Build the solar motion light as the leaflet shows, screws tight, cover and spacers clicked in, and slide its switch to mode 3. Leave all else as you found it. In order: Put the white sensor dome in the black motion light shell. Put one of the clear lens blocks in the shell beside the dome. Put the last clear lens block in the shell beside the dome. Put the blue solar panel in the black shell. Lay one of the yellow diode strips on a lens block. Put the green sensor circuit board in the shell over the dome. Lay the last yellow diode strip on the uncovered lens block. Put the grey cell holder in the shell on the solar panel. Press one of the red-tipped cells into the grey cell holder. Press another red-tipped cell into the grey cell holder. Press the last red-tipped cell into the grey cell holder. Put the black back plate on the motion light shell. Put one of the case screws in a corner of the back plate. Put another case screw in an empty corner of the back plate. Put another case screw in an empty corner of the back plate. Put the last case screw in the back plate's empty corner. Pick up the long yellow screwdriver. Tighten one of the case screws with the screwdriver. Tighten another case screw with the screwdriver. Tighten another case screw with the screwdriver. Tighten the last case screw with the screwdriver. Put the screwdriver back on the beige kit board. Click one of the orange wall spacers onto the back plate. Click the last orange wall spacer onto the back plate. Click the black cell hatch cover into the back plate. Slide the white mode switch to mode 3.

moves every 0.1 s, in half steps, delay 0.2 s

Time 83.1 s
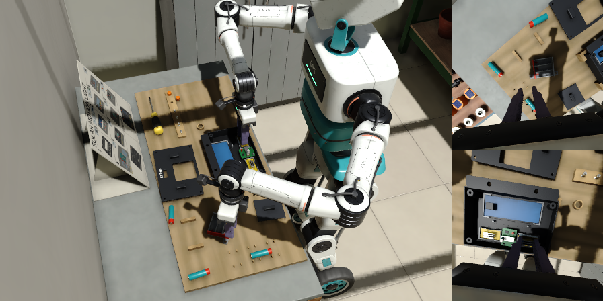C550 R516848554500600500472500596029e503770627 L505832451500600500524500597025e577768429

R500500500501500506500
R497502500503502515500
R497504500503502515500
R499506502
R500506500
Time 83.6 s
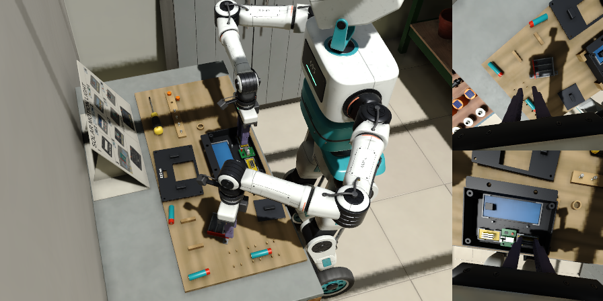C550 R516848554495600501473498596029e503770626 L505832451500600500524500597025e577768429

R501504498500500500500
R501502498497500500500
R503502500496500499500
R502502501495500496500
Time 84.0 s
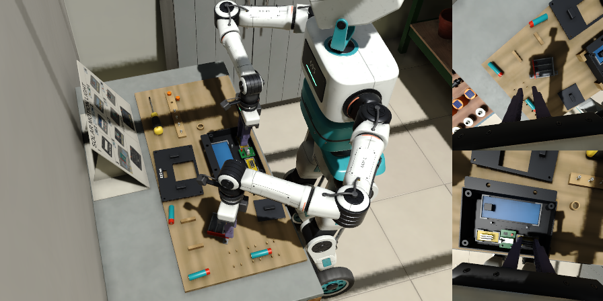C550 R516849554492600501473497596029e503770625 L505832451500600500524500597025e577768429

R500502500498500490500
R500504500502500488500
R499504502502500491500
R500502500501500496500
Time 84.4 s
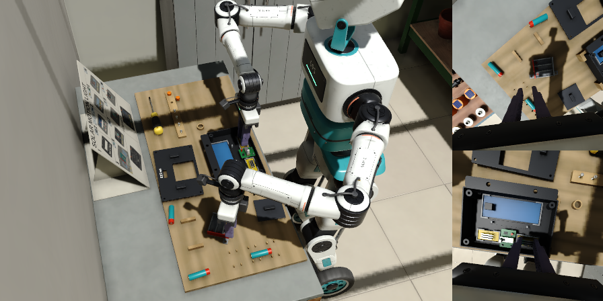C550 R516850554494600498473500596029e503771627 L505832451500600500524500597025e577768429

R500502500
hold
hold
R498500499500500500510
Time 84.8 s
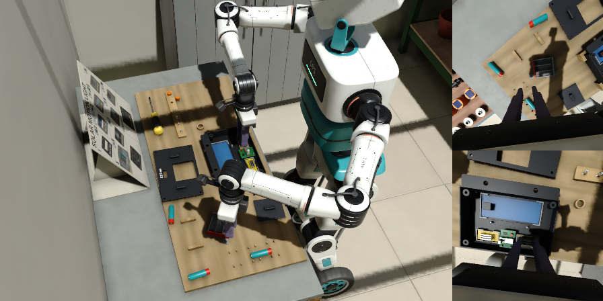C550 R516851554500600500473500596029e503772627 L505832451500600500524500597025e577768429

R498500499500500500508
R500500500
hold
R499498502
R497490503
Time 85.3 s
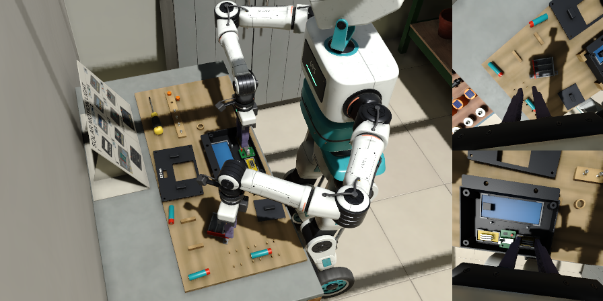C550 R516851554500600499473500596037e503772627 L505832451500600500524500597025e577768429

R492476506
R476450519
R458432535
R440440551
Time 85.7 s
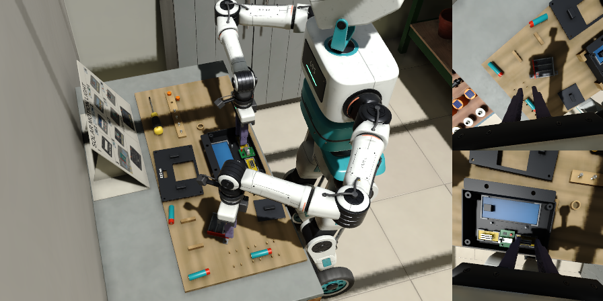C550 R515847555500600499473500596037e503770628 L505832451500600500524500597025e577768429

R425460563
R417476566
R416488568 L499502504500500500540
R417492569 L495510519500500500540
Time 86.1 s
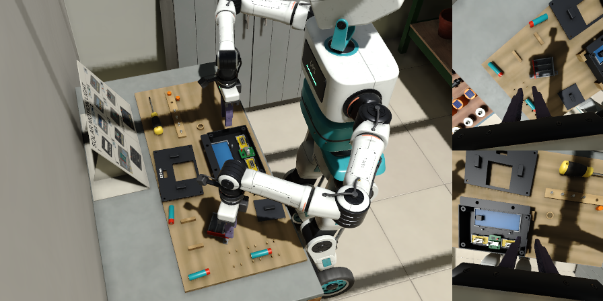C550 R500835567500600499473501596037e506765641 L505832451500600500524500597025e577768429

R417492569502498501500 L489522535500500500540
R417492569 L486540555500500500540
R416490568 L483556568500500500540
R416490568 L483562561500500500527
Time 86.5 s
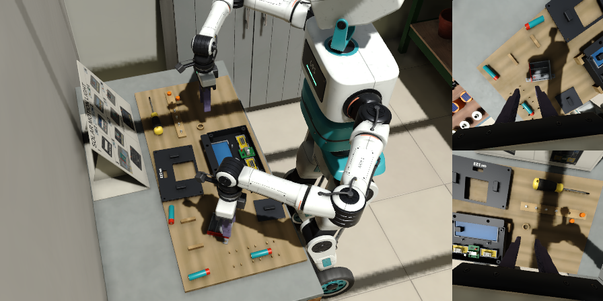C550 R482833582500600499472501596037e509765651 L504836456500600500524500597052e575769430

R418492568 L486556545
R420496566 L492538525
R424498561 L498518509
R442502548 L499506502
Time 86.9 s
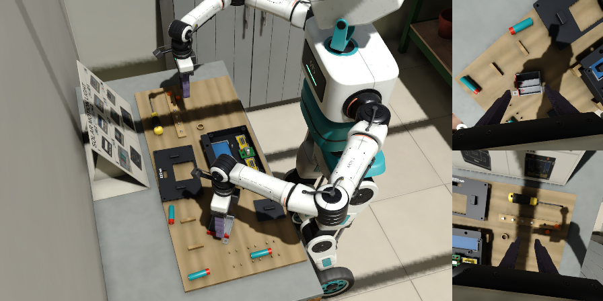C550 R463831597500600499472501596037e511765655 L500848468500600500524500597090e567774434

R461506532
R479506516
R492504504
hold
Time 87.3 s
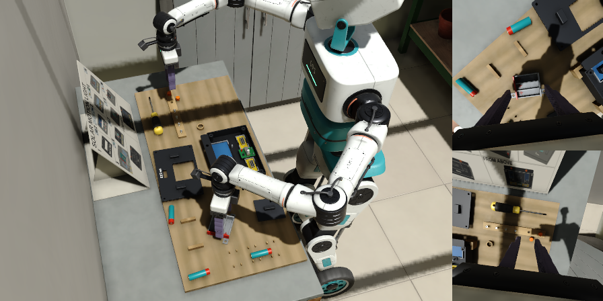C550 R451832607500600499472501596037e510766654 L500850469500600500524500597090e566775434

hold
hold
L502502501
L503504500
L503510500
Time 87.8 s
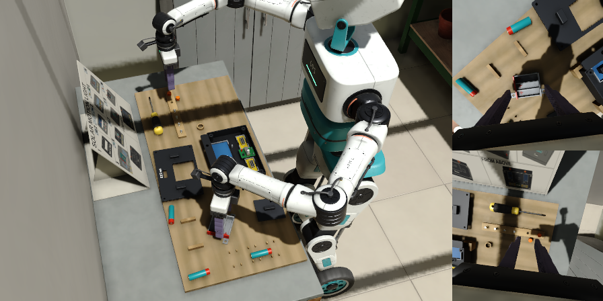C550 R451832607500600500472500596037e510766653 L500850469500600500524500597090e566775434

L503516500
L500522500
L500522500
L500514500
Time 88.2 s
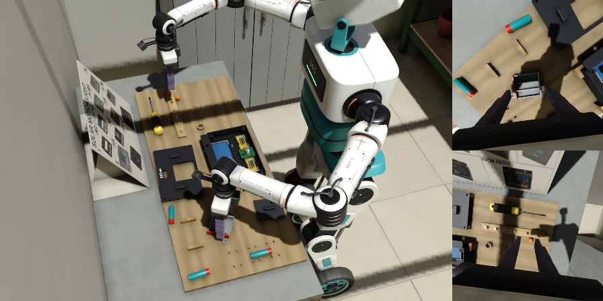C550 R451832607500600500472500596037e510766653 L501852469500600500524500597090e567775434

L500508500
hold
hold
L500500500500500500480
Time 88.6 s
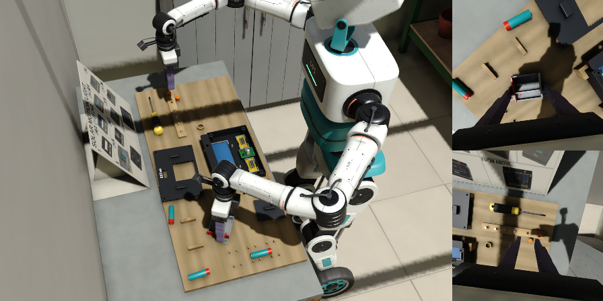C550 R451832607500600500472500596037e510766653 L501855469500600500524500597090e567777434

hold
hold
hold
hold
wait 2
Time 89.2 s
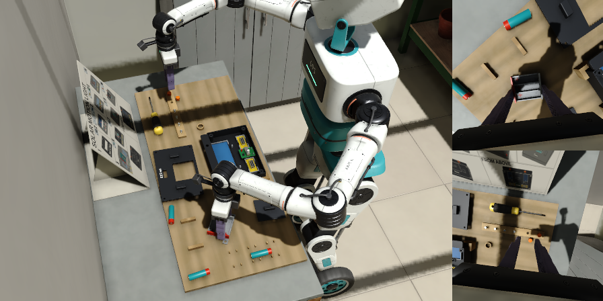C550 R451832607500600500472500596037e510766653 L501855469500600500524500597073e567777434

L500500500500500500496
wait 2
L499488502
L501472506
L502448523500496500500
L504430542500490500500
L507434570500484500500e473470514
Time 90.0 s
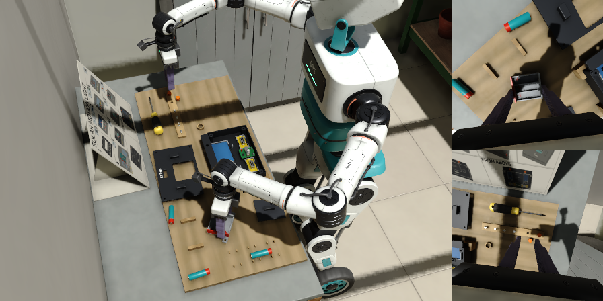C550 R451832607500600500472500596037e510766653 L501852469500600500524500597073e567776434

Re500490497 L509452590500480500500
L510476601501478498500
L510492607501476498500
L510498607501476498500
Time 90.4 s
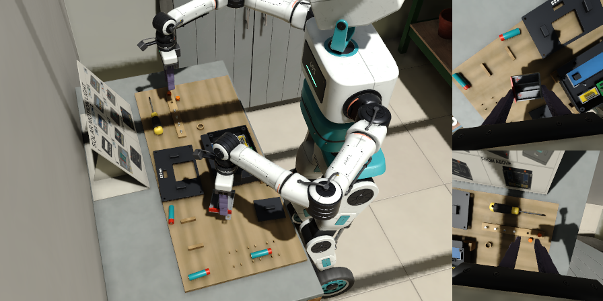C550 R451832607500600500472500596037e510765653 L502839484499600500513501599073e561771437

L510502604500476500500e447496549
Re498502499 L509502606500476500500e444492555
L510504607502476501500
L511514603503478500500
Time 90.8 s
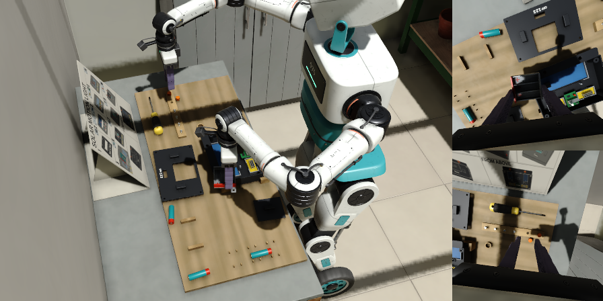C550 R451832607500600500472500596037e510764653 L504838507500600499494501600073e549770447

L509524596503480500500
L507532573500484500500
L503534549500488500500
L501526524
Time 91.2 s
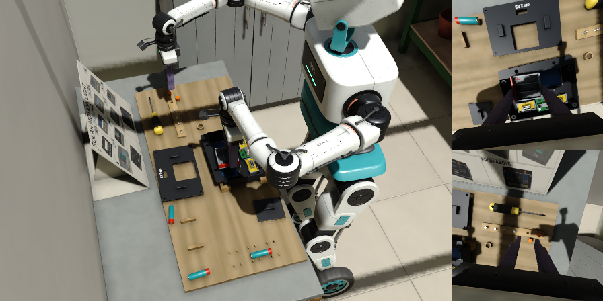C550 R451832607500600500472500596037e510765653 L506841530500600500478500597073e538771462

R500500500 L501516508502498501500
hold
hold
hold
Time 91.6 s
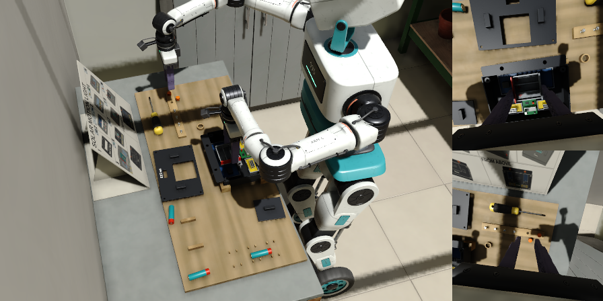C550 R451832607500600500472500596037e510765653 L507847537500600500472500596073e535775468

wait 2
L501502498
L503502497
L504504498
hold
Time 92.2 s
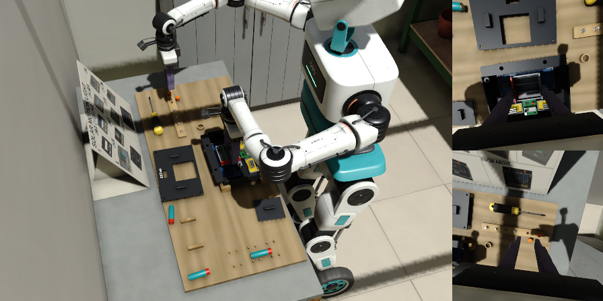C550 R451832607500600500472500596037e510765653 L507847537500600500472500596073e535775467

L500504500
L500506500
L500508500
L500508500
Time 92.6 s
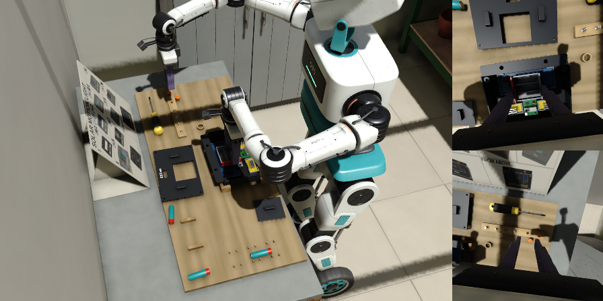C550 R451832607500600500472500596037e510765653 L507848537500600500472500596073e535775467

L500508500
L500508500
L500508500
L500508500
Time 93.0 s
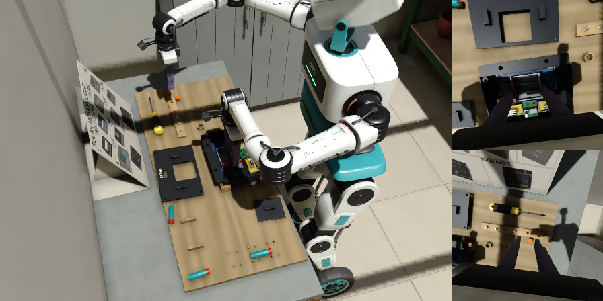C550 R451832607500600500472500596037e510765653 L507850537500600500472500596073e535776467

L500506500
hold
hold
L500500500500500500510
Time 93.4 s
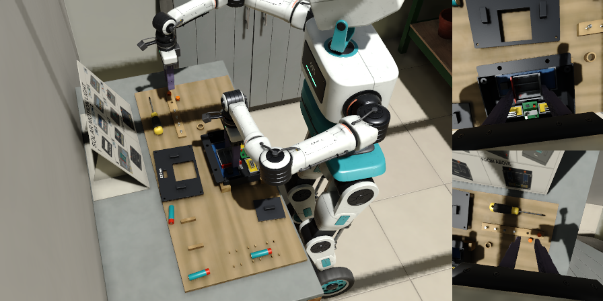C550 R451832607500600500472500596037e510765653 L507851537500600500472500596073e535777467

L500500500500500500506
hold
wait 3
L500494500
L498484499
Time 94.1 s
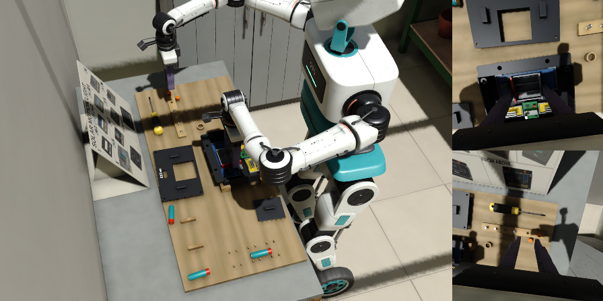C550 R451832607500600500472500596037e510765653 L507851537500600500472500596079e535777467

L496464489
L493440471
L489432447
L483442424
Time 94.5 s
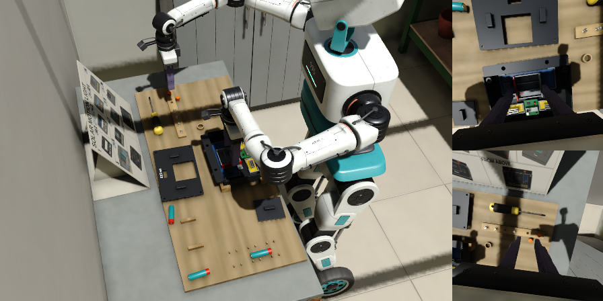C550 R451832607500600500472500596037e510765653 L507845535500600500472500596079e535775466

L478462407500498500500
L476484400
L476496400498498499460
L476500400498496499460
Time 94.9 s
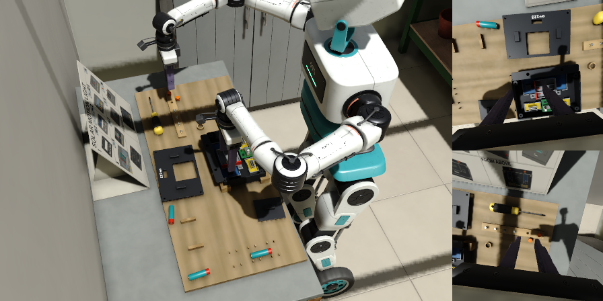C550 R451832607500600500472500596037e510765653 L503834517499600500471500596079e542769455

L476502400500496500460
L475502399e538498464
Re498500499 L475500399500498500474e535494470
L476500397
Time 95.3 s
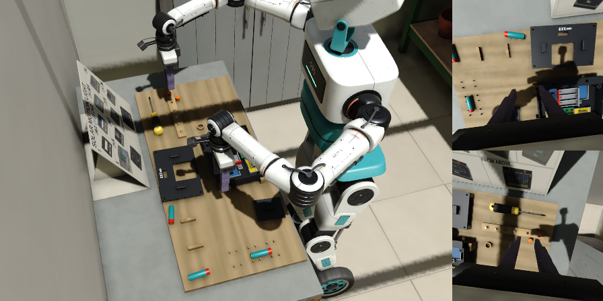C550 R451832607500600500472500596037e510765653 L498834495500600501469499595049e552769445

L477500398497498500500
L475498399497496500500
L476500400
L476502400499498502500
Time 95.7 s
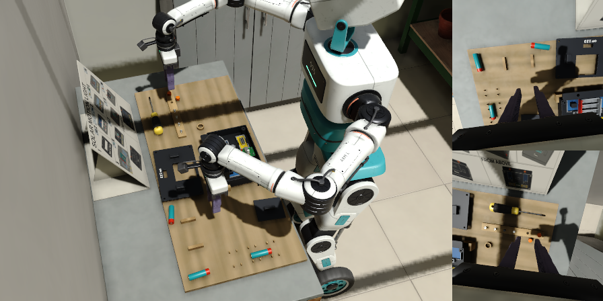C550 R451832607500600500472500596037e510765653 L492834472500600500468500595034e559769439

L475502399499498502500
L475502399
L476516403499498502500
L477536406
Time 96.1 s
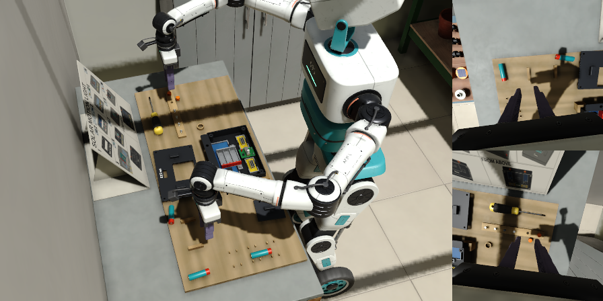C550 R451832607500600500472500596037e510765653 L487835449500600500466500594034e561770437

L480552421499498502500
L485562446
L491554470
L495532488
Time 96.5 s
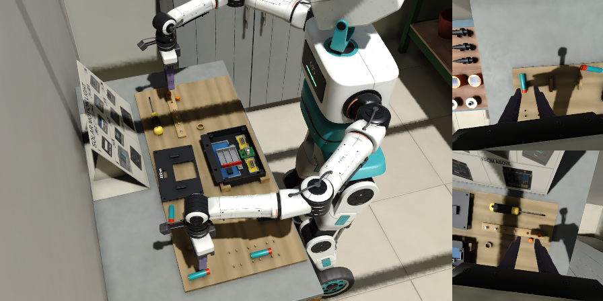C550 R451832607500600500472500596037e510765653 L483843430500600501465499594034e558773440

L496514499
hold
hold
L500500500
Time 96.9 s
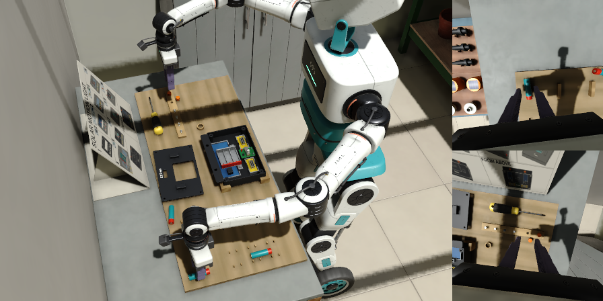C550 R451832607500600500472500596037e510765653 L482850427500600500465500594034e556776441

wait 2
L500502500
L502504501
L503510500
L503518500500500497500
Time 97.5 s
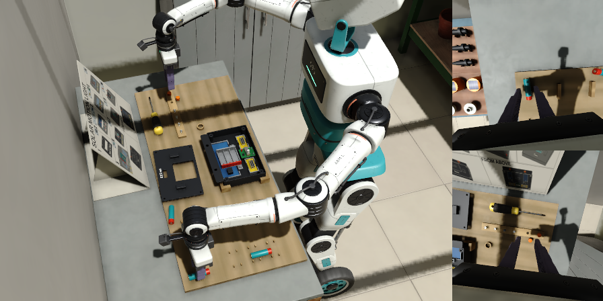C550 R451832607500600500472500596037e510765653 L482850427499600500465500594034e556776441

L502522501
L500522503
L501516498
L501510498
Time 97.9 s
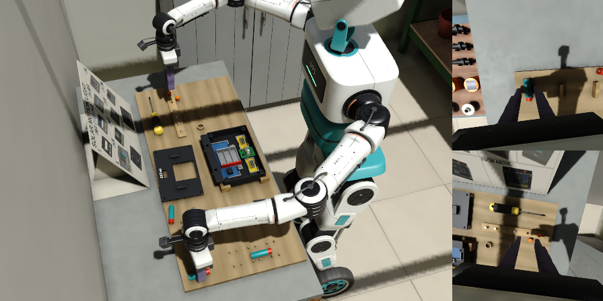C550 R451832607500600500472500596037e510765653 L482853428501600500465500594034e555778442

hold
hold
L498500499499500502466
hold
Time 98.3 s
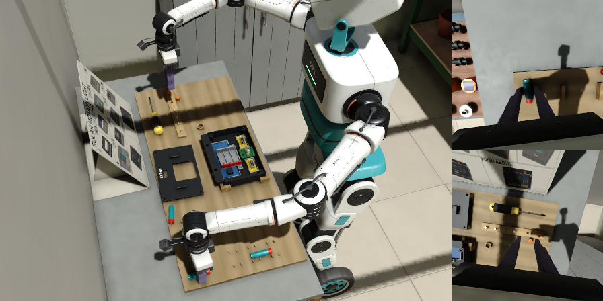C550 R451832607500600500472500596037e510765653 L483856428501600500465500594034e555779442

hold
hold
hold
hold
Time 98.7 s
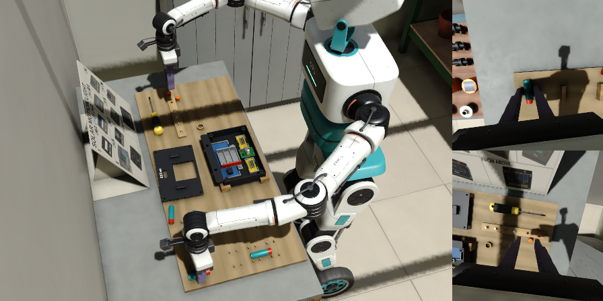C550 R451832607500600500472500596037e510765653 L482856427500600499465501594021e556779442

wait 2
L502488501
L502472507501502498500
L504444524500510500500
L506426546500522500500
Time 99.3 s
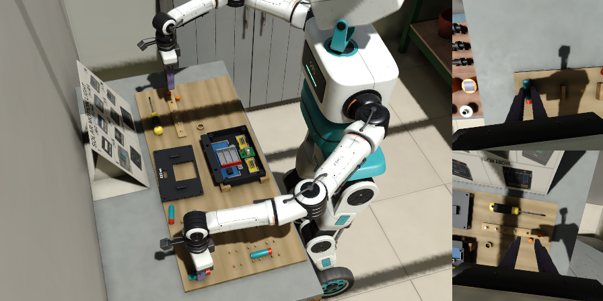C550 R451832607500600500472500596037e510765653 L482855428500600499465501594017e556778441

L513434573500532500500
L516456596501542498500e512476489
L517478605501546498500e505484497
L518494608501548498500e497494503
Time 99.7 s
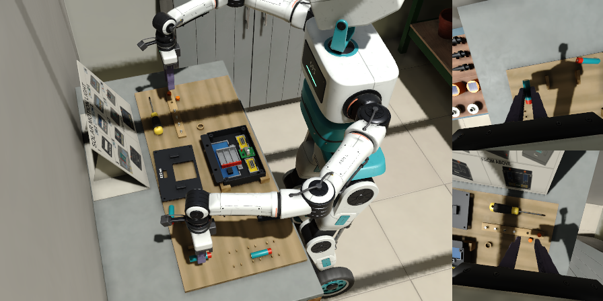C550 R451832607500600500472500596037e510765653 L484842438500600499480501598017e559773438

L518500608501548498500
L518500608503548500500
L518500611503548500500
L519500609501546498500
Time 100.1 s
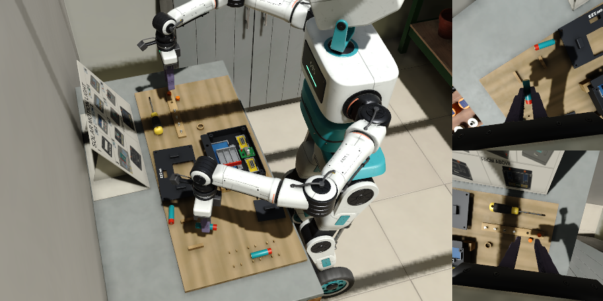C550 R451832607500600500472500596037e510765653 L488839461500600499516501599017e559771439

L518500608501546498500
L518500608501548498500
L518500608501548498500
L518500608500548500500
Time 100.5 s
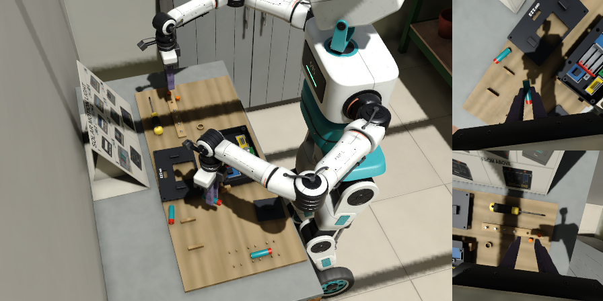C550 R451832607500600500472500596037e510765653 L491839485500600499551501586017e553771443

L518500608500548500500
L516502606503546500500e457498553
L517510605503546500500e459498557
L517516599500544500500
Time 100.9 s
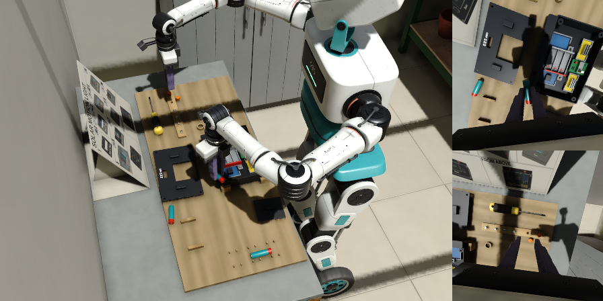C550 R451832607500600500472500596037e510765653 L495839510500600499579501561017e544771453

L512524580500534500500
L508528556502524501500
L506522528502514501500
L502512510
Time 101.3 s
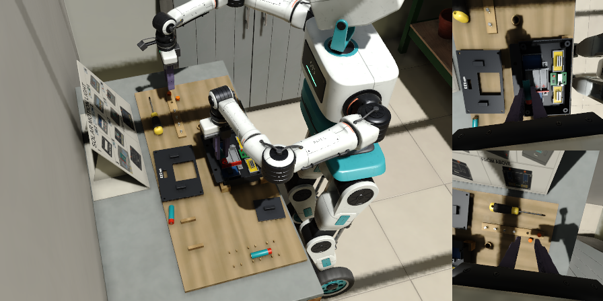C550 R451832607500600500472500596037e510765653 L499842531500600499594500533017e535772466

hold
L498502499
hold
hold
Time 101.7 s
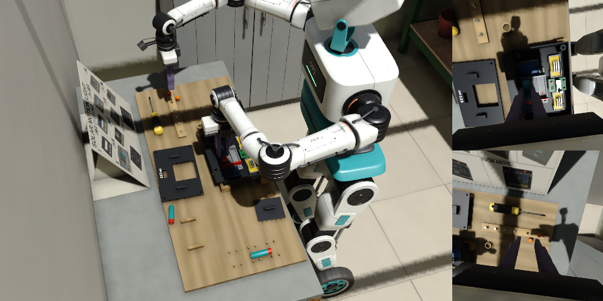C550 R451832607500600500472500596037e510765653 L499846535500600499596500527017e534774469

hold
hold
L500502497503500500500
L500508497
L500512497
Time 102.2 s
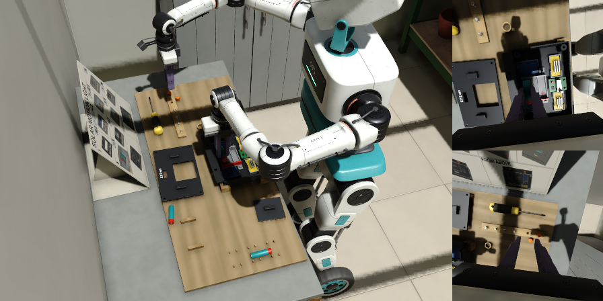C550 R451832607500600500472500596037e510765653 L499846535500600499596500528017e534774469

L500512500
L500512500
L500510500
L500508500
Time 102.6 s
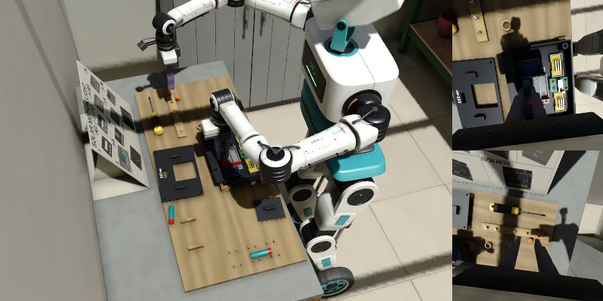C550 R451832607500600500472500596037e510765653 L499848534500600501596500528017e535775468

L500508500
hold
hold
L500500500
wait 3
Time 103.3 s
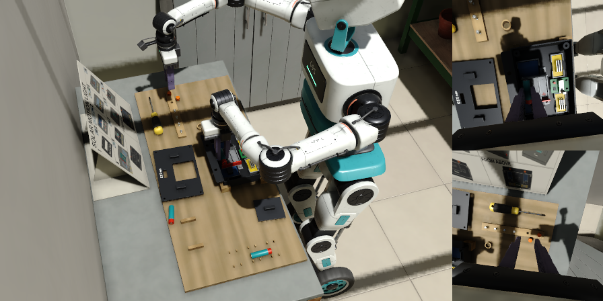C550 R451832607500600500472500596037e510765653 L499849534500600501596500528017e535776468

L500500500500500500510
L500500500500500500506
hold
hold
L498498499
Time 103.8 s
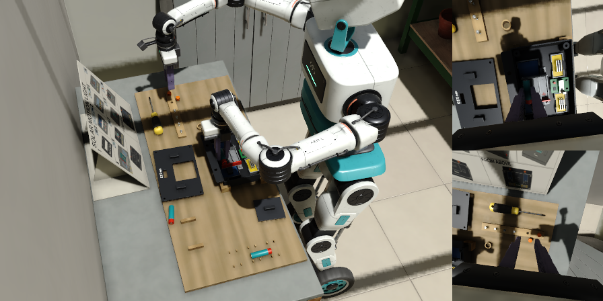C550 R451832607500600500472500596037e510765653 L499849534500600501596500527026e535776468

L498492499
L502484501
L502480501
L500482500
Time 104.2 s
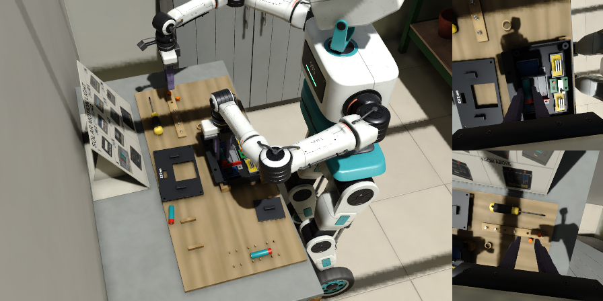C550 R451832607500600500472500596037e510765653 L499847534500600501596500528023e535775468

L500490500
hold
L500500500
L500500500500498500477
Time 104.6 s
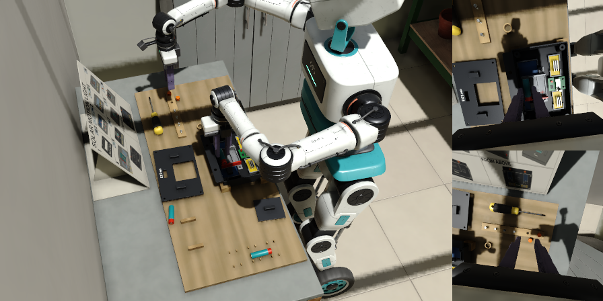C550 R451832607500600500472500596037e510765653 L499844534500600501596500528023e535774467

hold
hold
hold
hold
hold
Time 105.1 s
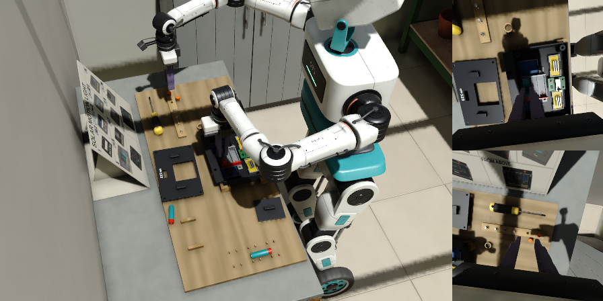C550 R451832607500600500472500596037e510765653 L499844534500600501596500528000e535774468

hold
L500504500
L500508500
L500516500
L500520500
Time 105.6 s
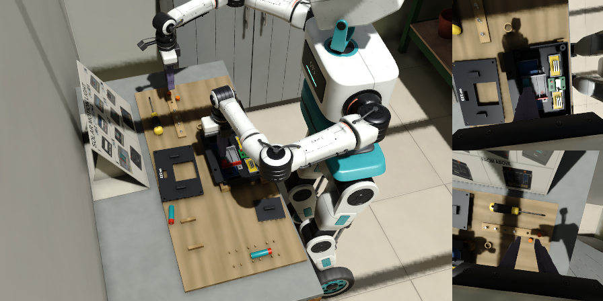C550 R451832607500600500472500596037e510765653 L499845534500600501596500528000e535774468

L500528500
L501532498
L501534498
L501536498
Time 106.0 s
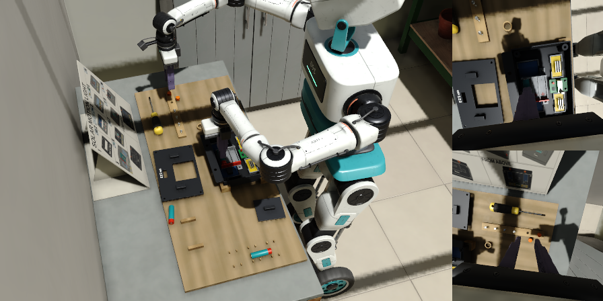C550 R451832607500600500472500596037e510765653 L499848535499600501596501528000e535775468

L500540497
hold
hold
L501530498
L500516497
